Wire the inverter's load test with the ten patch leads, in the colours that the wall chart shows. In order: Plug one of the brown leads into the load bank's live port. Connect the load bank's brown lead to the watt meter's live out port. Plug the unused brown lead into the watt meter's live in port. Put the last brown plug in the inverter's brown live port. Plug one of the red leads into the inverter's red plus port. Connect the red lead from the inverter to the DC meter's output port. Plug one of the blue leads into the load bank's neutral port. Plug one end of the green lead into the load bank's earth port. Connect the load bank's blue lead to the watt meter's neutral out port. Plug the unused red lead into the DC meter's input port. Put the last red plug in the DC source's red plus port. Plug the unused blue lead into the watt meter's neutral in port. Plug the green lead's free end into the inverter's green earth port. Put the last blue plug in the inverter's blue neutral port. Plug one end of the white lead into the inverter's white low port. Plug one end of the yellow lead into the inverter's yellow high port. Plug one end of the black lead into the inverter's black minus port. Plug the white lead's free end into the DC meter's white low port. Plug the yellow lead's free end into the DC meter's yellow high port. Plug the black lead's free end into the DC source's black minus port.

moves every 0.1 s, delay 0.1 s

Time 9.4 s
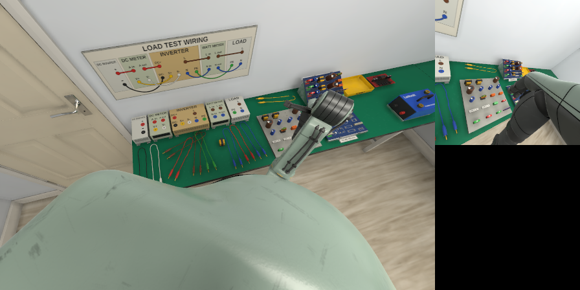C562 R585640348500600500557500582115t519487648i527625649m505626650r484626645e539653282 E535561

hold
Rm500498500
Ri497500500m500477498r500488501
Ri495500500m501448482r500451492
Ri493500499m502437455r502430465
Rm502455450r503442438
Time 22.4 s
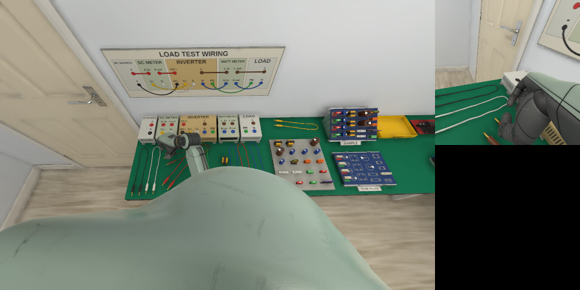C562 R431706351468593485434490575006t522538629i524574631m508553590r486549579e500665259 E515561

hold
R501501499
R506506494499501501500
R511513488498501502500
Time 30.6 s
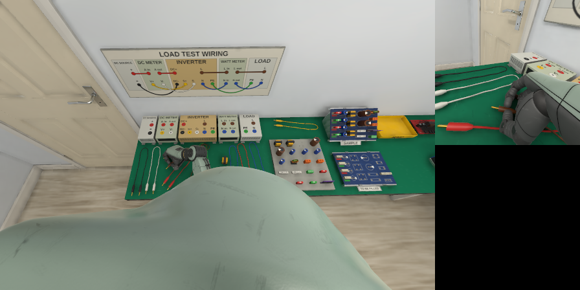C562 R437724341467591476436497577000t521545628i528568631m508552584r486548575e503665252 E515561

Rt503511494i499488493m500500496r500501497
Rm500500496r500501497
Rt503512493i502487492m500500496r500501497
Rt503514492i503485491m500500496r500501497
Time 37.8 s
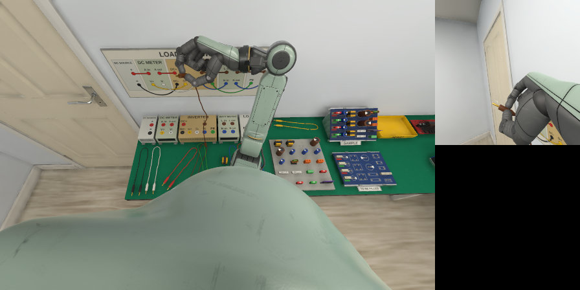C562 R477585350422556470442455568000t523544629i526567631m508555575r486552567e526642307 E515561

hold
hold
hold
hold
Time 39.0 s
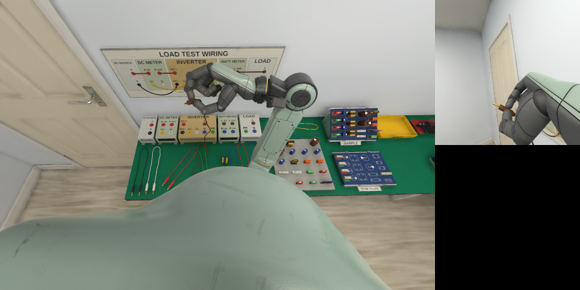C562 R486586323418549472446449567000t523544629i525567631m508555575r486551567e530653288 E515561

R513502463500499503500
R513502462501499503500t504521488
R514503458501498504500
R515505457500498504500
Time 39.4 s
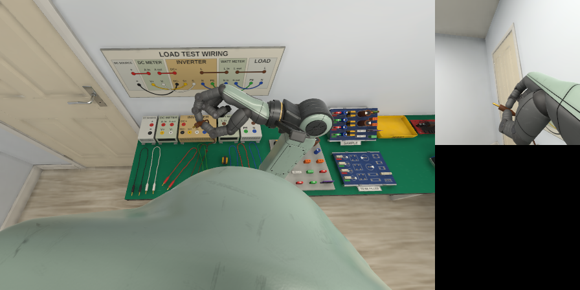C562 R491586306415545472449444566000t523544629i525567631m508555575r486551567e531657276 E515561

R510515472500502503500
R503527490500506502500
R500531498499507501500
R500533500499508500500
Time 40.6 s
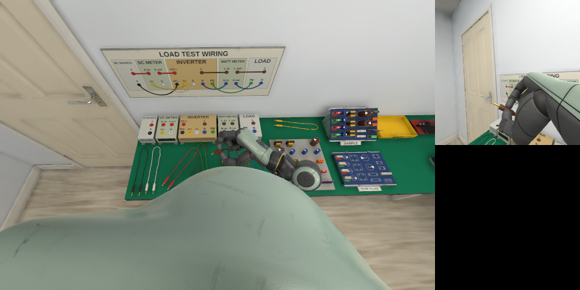C562 R505630317424565509469453582000t524545629i525567630m508555575r486551567e508665249 E515561

R515519526503507482500
R515519527503507482500
R515518528503507482500
R515515526503507484500
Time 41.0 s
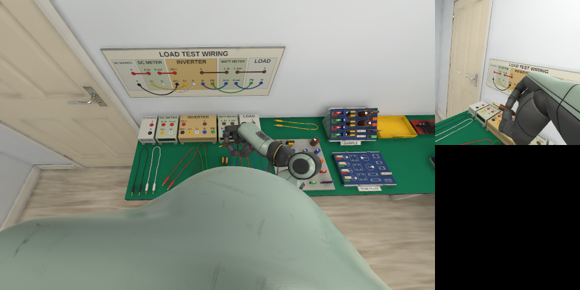C562 R511639328442580517465458584000t524545629i525567630m508555575r486551567e511665252 E515561

R509508516502504490500
hold
R500498501501501499500t502519489i504481487
Rt502515492i503484490m500500499r500501499
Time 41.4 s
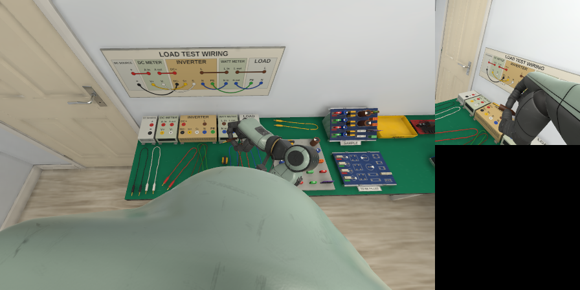C562 R514641332451585520465459584000t524545629i525567630m508555575r486552567e512665254 E515561

Rt501511495i502488493m500500498r500501498
R501501502501501499500t501509496i502490494m500500499r500501499
R506507512502503493500m500500501
R512512523502504486500r500500501
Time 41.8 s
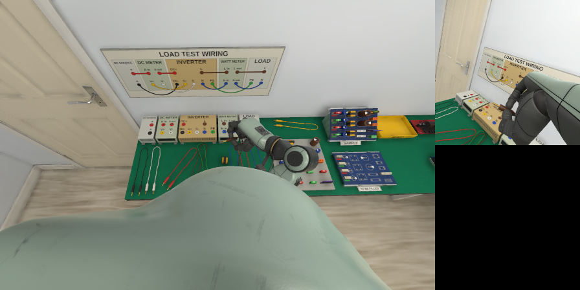C562 R516643336458588523464461585000t524544629i525567631m508555575r486553566e512665254 E515561

R515514528502505483500t501510495r500499501
R516514529503506482500t501513494i503487492
R516514529504506482500t501515492i503485490
R515513528504505483500t502517491i503483488
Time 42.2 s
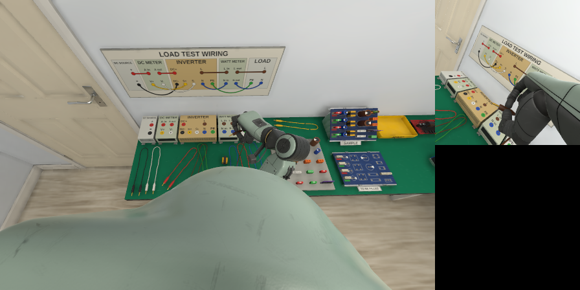C562 R524649347481594528462467586000t524545629i528567631m508555575r486552567e513664257 E515561

R515512528504505482500t502519489i501481486
R515513528503505482500t503521488i503479485
R515513528503505482500t503521487
R514513528504505482500
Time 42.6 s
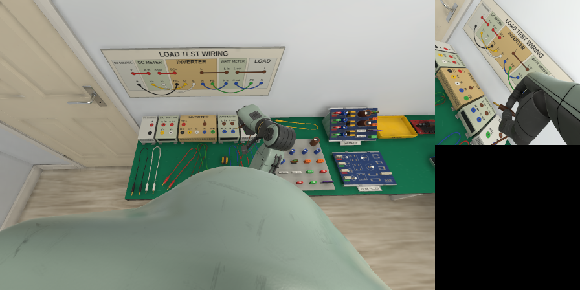C562 R532655360508594532460474588000t524545629i525567631m508555575r486552567e512664260 E515561

R514514527504504482500
R514514527504504482500
R514513527504504482500
R514514527504504482500
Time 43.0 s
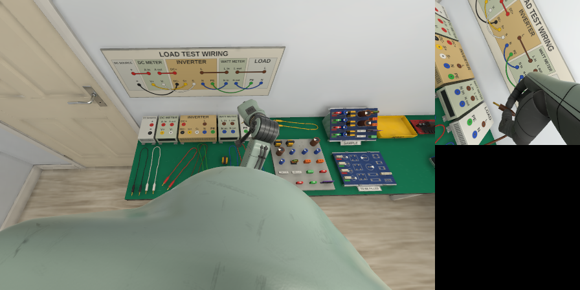C562 R540662374538585535459481589000t524545629i525567631m508555575r486552567e510664261 E515561

R514514528504504482500
R514514528504503482500
R514514527504503482500
R514515527504503482500
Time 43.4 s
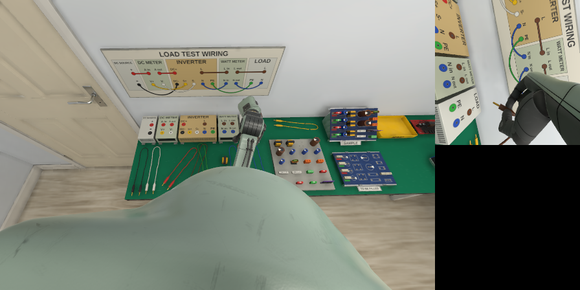C562 R547667385559572536460487591000t524545629i525567631m508555575r486552567e509664263 E515561

R513515526503503482500
R513517525503504482500
R512521523504503482500
R510525520504503482500
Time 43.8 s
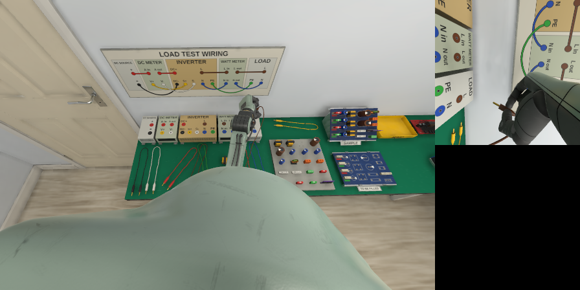C562 R554674396578552535462494592000t524545629i525567631m508555575r486552567e508663267 E515561

R506526514503503484500
R503525509502502486500
R501525505502501490500
R499526502
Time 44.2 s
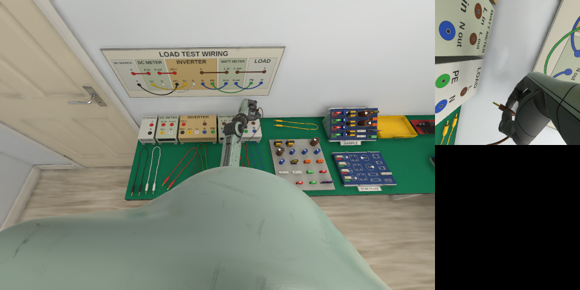C562 R556684401588533533465499594000t524545629i525567631m508555575r486552567e507663268 E515561

R500520500500499499500
R500509500t502519489i504481487
R500502500500500500500t502518490i504482488
Rt501514493i503485491m500500499r500501499
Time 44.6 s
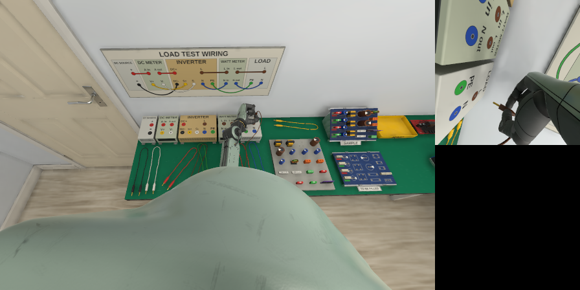C562 R556689401588532534464499593000t524545629i525567631m508555575r486552567e507663269 E515561

Rt500509495i502489493
Ri502490494
hold
Rt500509496m500500501r500499501
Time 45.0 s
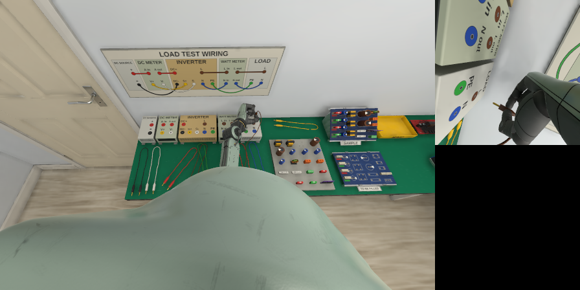C562 R556689401588532534464499593000t523544629i525567631m508555574r486553566e507663269 E515561

R501507500499500498500
R501516500498499495500
R500520501498499494500
R500519501498499494500
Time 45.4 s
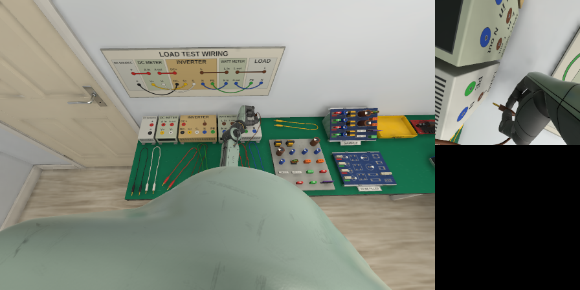C562 R557696401590526534464504593000t523544629i525567631m508555575r486552567e507663269 E515561

R499515501
R499511500499499499500
R500507500
R501505500
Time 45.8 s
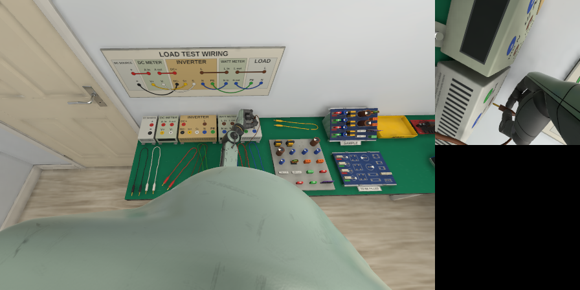C562 R556700401591525535463506593000t523544629i525567631m508555575r486552567e507662270 E515561

R500504500
R500504500
R500504500
R500505499t502511495i503488492
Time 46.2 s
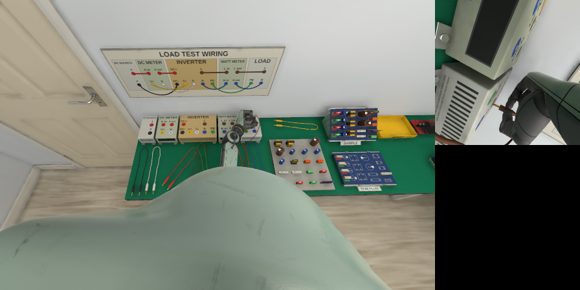C562 R556701402590525535463506593000t522545629i524567631m508555575r486552567e507662271 E515561

Rt502513493i503486490
Rt503515492i503483489
Rt504517490i502481487
Rt505520489i502480486
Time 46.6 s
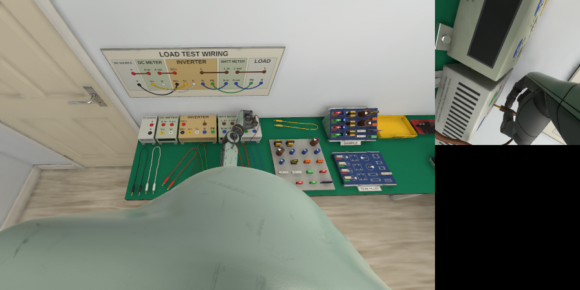C562 R556701402590525535463506593000t520545628i525567631m508555575r486552567e507662271 E515561

Rt506521488i504479484
hold
R500502500
R500497500
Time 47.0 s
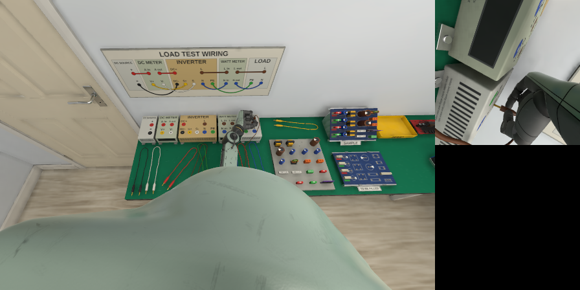C562 R556701402590525535463506593000t521545628i525567631m508555575r486552567e507662271 E515561

R500491500
R500483500t505519489i504480485
R500482499t505515492i503484488m500500499r500501499
R500488500t504511495i502487492m500500498r500501498
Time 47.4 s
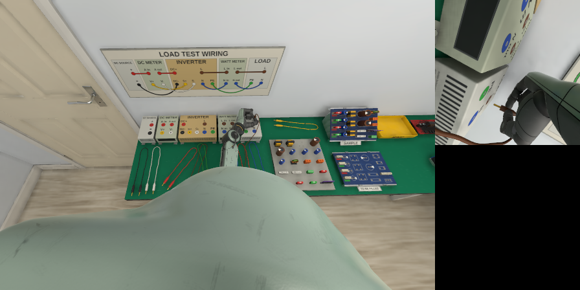C562 R556696401590525535463506593000t522545629i525567631m508555575r486552567e507663269 E515561

Rt503508496i502490493m500500499r500501499
Rm500500501
R500500500r500500501
hold
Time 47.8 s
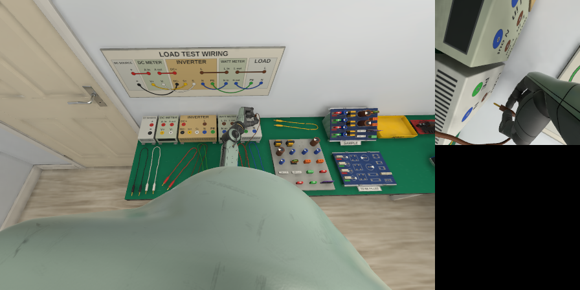C562 R556695401590525535463506593000t523544629i525567630m508555575r486553566e507663269 E515561

hold
hold
hold
R500507500500500502500
R499512500499500503500
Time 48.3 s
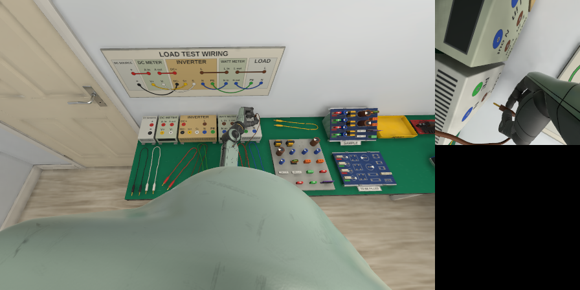C562 R556696401590526535463506593000t523544629i525567630m508555575r486553567e507663270 E515561

R500512500499500502500
R500509500
R500506500
R500505500
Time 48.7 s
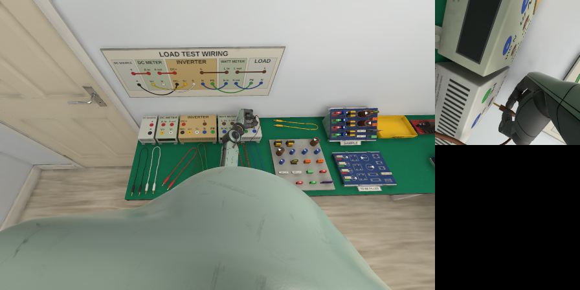C562 R556700401590528534463506593000t523544629i525567630m508555575r486553567e507662270 E515561

R500504500
R500503500
R500504500
R500504499
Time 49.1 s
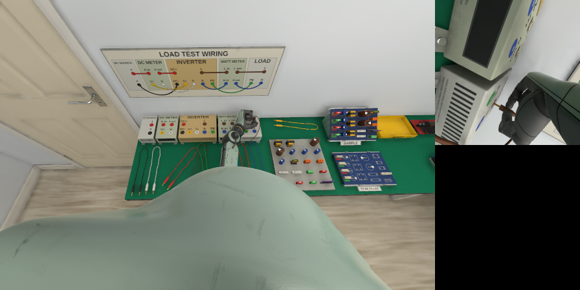C562 R556701402590528534463506593000t523544629i525567630m508555575r486553567e507662271 E515561

Rt501511495i502489493r500499501
Rt502513494i503487492
Rt502515492i504485490
Rt502517491i503482488
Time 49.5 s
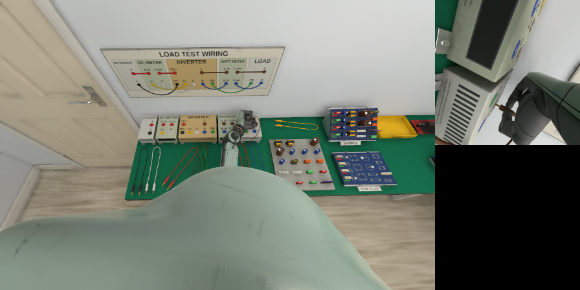C562 R556702402590528535463505593000t523545629i526568631m508555575r486552568e507662271 E515561

R500501499t502518490i503480486
Rt503520488i505479485
hold
hold
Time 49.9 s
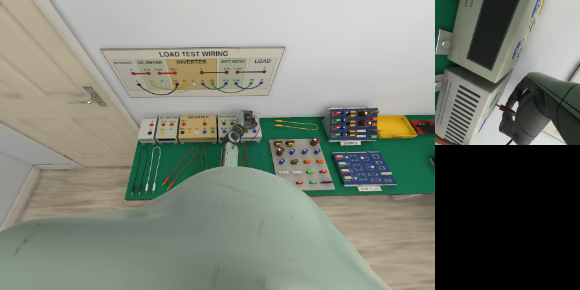C562 R556702401590528534463506593000t523545629i524568631m508555575r486552568e507662271 E515561

hold
R500501499t504522487i506477483
R500502499t504523486i506476482
R500503498t504524485i506476481
R501504498
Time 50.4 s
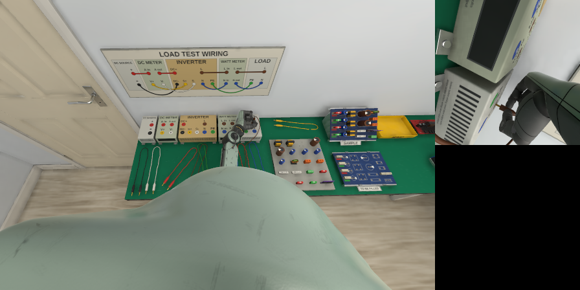C562 R556702401590528535463506593000t523545629i524568631m508555575r486552568e507662271 E515561

R501507498
R500508498
R500508497
R501510497
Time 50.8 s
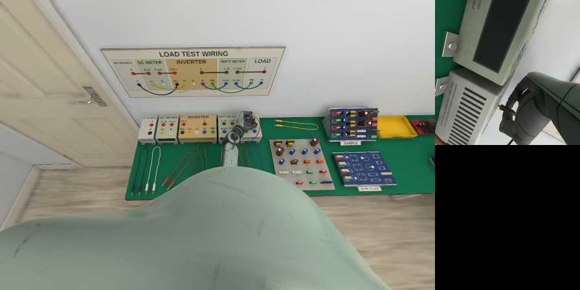C562 R556704401590528535463505593000t523546629i524568631m508555575r486552568e507662271 E515561

R501512497
R500513496
hold
R500510496t504524484i506476483
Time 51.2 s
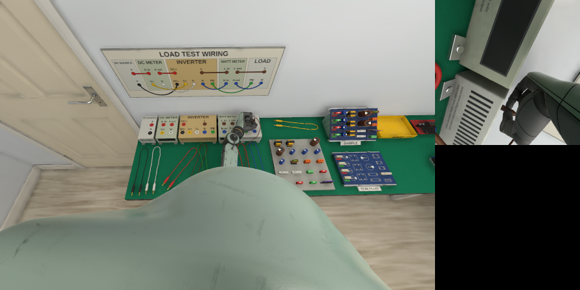C562 R556705402590527535463505593000t522546628i524568631m508555575r486552568e508662272 E515561

hold
hold
R500504498499500500500t503519488i504481487
R500500499500500500500t501507497i501493497
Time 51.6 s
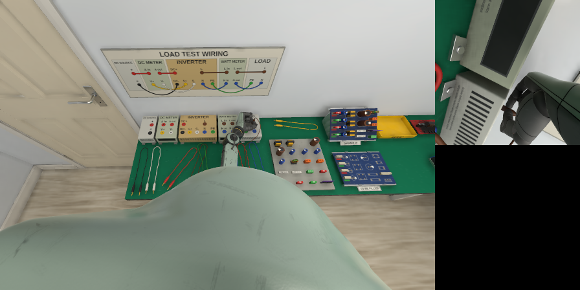C562 R556705401589528535463504593000t522546629i525568631m508555575r486552568e508662272 E515561

R500499500t500499500i500499500
Ri500501500
Rt500499500
R501500500t500499499i500501499
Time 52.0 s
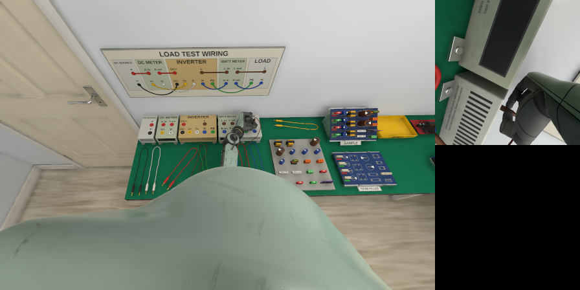C562 R556705401590528535463504593000t522544629i524570631m508555575r486552568e507662271 E515561

Rt500497499i499503499
R500500500t500493500i499507499m500499504r500499503
R497499499m500499507r500499506
R493497497i500503500m500500507r500499506
R488494495t500499500m500500507r500499506
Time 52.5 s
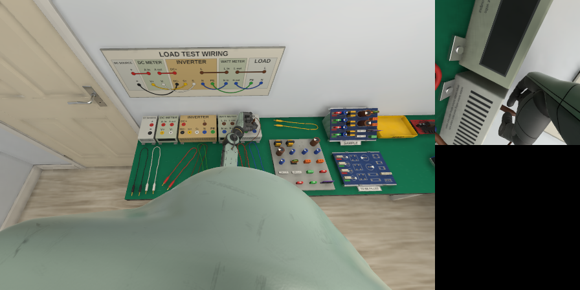C562 R555705401590528535463505593008t522537629i524576630m508554582r486550573e507662270 E515561

R484489494i500499500m500499506r500499505
R482483492499500502500m500499505r500498505
R482480490497499505500m500499504
R485479490496499507500
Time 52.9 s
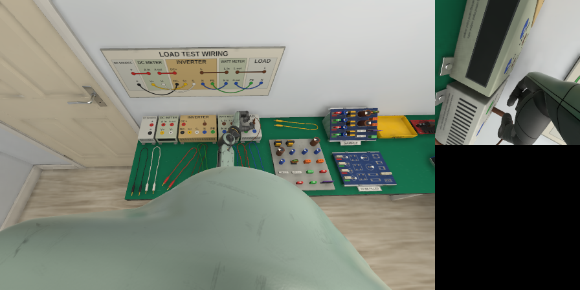C562 R548699397589530535462505592008t522537628i524576630m508553588r486548579e505664265 E515561

R487481489495499509500
R489482490495498510500
R489482486494497511500
R487481481492497513500
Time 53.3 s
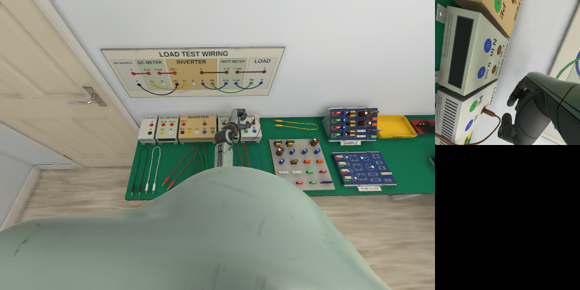C562 R542691393582545535458506591007t522537628i524576630m508552590r486548580e505664260 E515561

R486482476492497515500
R487485472492497516500
R488489470491497516500
R488492470491498516500
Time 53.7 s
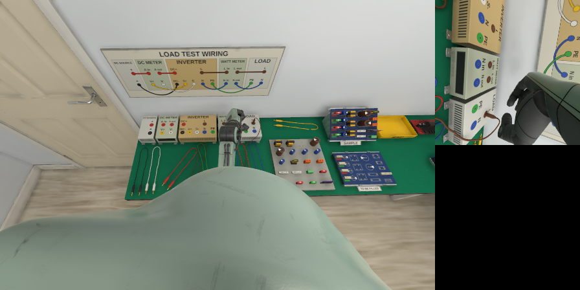C562 R534684380565569532451507587007t522537628i524576630m508552590r486548580e505665255 E515561

R488496469491498515500
R489498468490497515500
R489501468490497516500
R490503468490498516500
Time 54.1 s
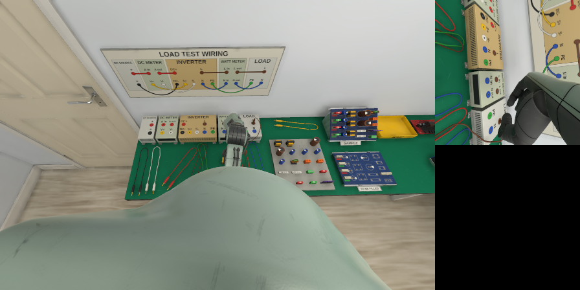C562 R528684367548584526445506583007t522537628i524576630m508552590r486548580e506665251 E515561

R490505467490498516500
R490506468491498516500
R491508468491498516500
R491510468490498516500
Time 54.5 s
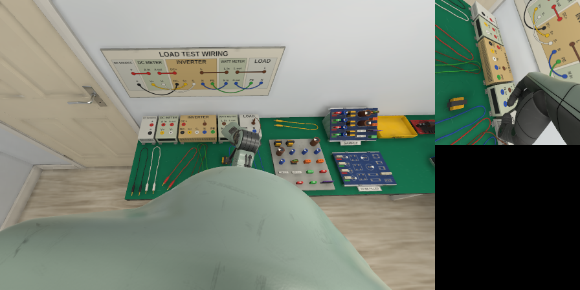C562 R522686352526595516440503580007t522537628i524576630m508552590r486548580e505665247 E515561

R491511469490497516500
R491513469490497516500
R491514472490498514500
R493515476491498512500
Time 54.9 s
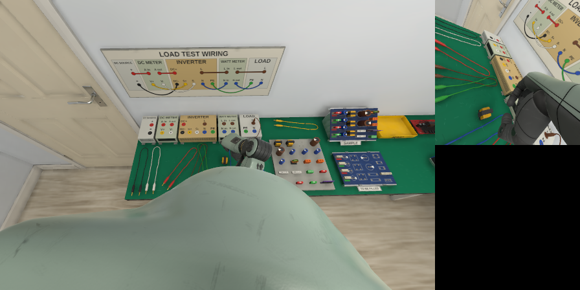C562 R516691338502600504435498576007t522537628i524576630m508552590r486548580e503665243 E515561

R495514482493499510500
R497512488495499508500
R498508494497499505500
R499504498
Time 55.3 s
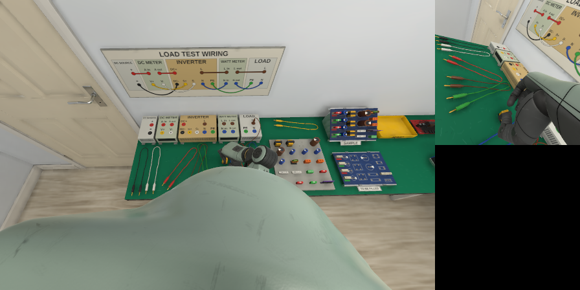C562 R513696330488599495434495575007t522537628i524576630m508552590r486548580e502665242 E515561

hold
hold
hold
R504494499498502501500t501496500i500504500
R508488496496505503500t500493501i499507500
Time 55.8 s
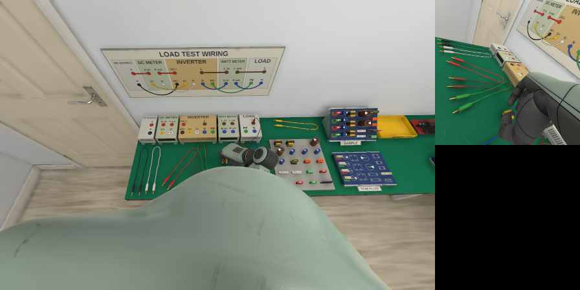C562 R513697330487599494434496575007t522537628i524576630m508552590r486548580e503665243 E515561

R516491491495507504500t500494500
R524499486493509505500t500497500
R530509483492511505500
R534516482491512506500
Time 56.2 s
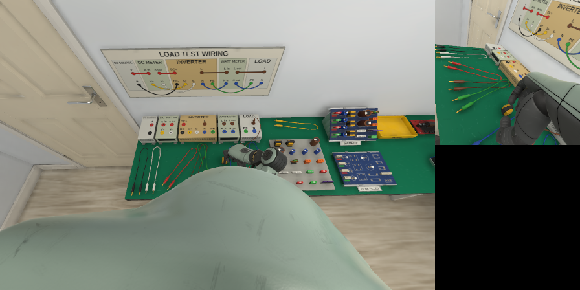C562 R521694325479597488444498583017t522531629i523582630m508552590r486548580e504665245 E515561

R534521481490513506500
R532525482490513506500
R526525485492511505500
R520523488493509504500
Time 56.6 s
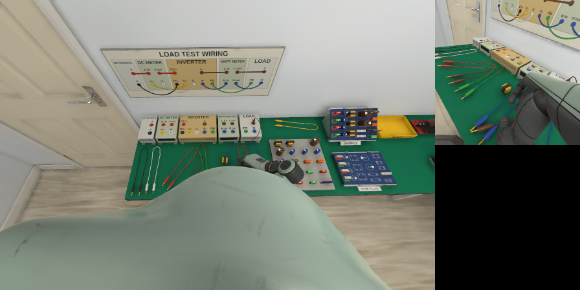C562 R535704316465592480461505592017t522531629i523582630m508552590r486548580e506665247 E515561

R513519493494507503500
R507515496496505502500
R503508498498502500500
hold
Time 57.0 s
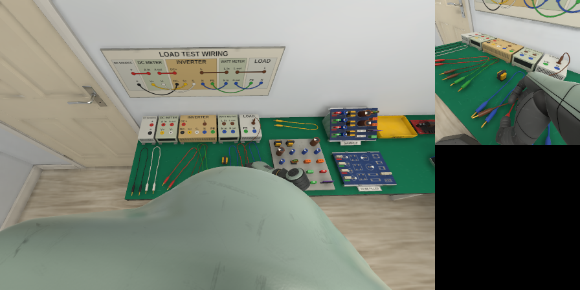C562 R540711313459588477470510595017t522531629i523582630m508552590r486548580e507665248 E515561

hold
hold
R490504497t500499500
R479508494500499500500
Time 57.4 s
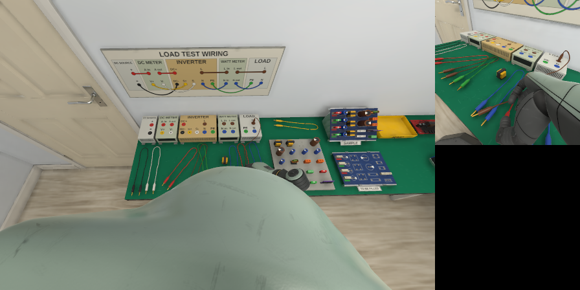C562 R539711313460589477470511595017t522531629i523583630m508552590r486548580e506665247 E515561

R472511492
R470513492500499500500
R477516494
R486517496
